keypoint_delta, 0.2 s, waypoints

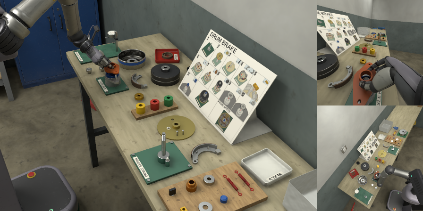R -213 792 1400, 66 72 19, 28 0 -96, 20, tips 13 17 104, 13 61 105, 5 38 53, -8 36 47. Base. Camera 898, 0 59 81, 100 0 0

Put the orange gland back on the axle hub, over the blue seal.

R500501501504499483495500511t502518496i502482495m500500500r500500500 B500500500
